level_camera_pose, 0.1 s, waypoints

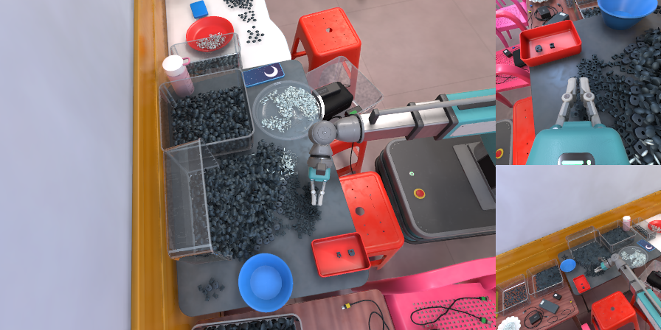R 120 810 245, -10 47 -88, -99 0 12, 3. Camera 865, -9 91 41, 100 10 0
R530703311490547412401500512003

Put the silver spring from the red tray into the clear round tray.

R527703336466547418408500539000
